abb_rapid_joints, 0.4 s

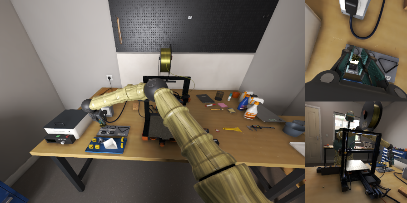R joints 103 1 60 70 89 67 92, 920 139 97, 37 -15 -92, -38 -93 0, 22. Torso joints 627. Base. Camera 135 -29 699, 81 -28 -52, -32 -95 0
MoveAbsJ [103.1,1.2,59.9,69.6,88.8,66.7,92.4], vmax, fine, tool0;
g_MoveTo 21.9;
Set_torso [626.8];
Set_base [0.0,0.0,0.0];

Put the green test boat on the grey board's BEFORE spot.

MoveAbsJ [100.6,0.7,59.5,65.4,88.8,65.4,88.9], vmax, fine, tool0;
g_MoveTo 16.2;
Set_base [0.3,0.0,0.0];
